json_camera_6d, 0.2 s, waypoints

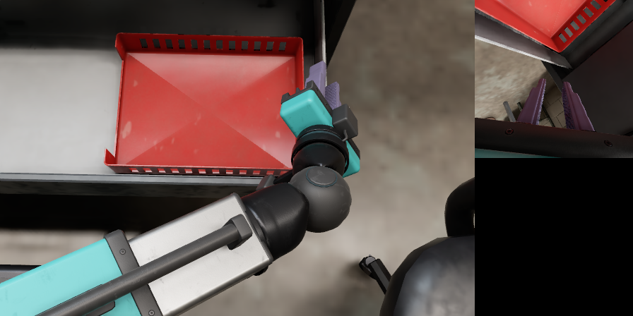R 133 -119 749, 17 -61 77, -57 -70 -43, 30. Camera 869, 2 -28 -96
{"arm": {"position": [0.133, -0.119, 0.749], "rotation": [-0.802, 0.371, 0.468, -0.573, -0.697, -0.430], "gripper": 0.030}}

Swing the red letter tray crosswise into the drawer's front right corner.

{"arm": {"position": [0.133, -0.152, 0.779], "rotation": [-0.611, 0.579, 0.540, -0.784, -0.539, -0.309], "gripper": 0.030}}
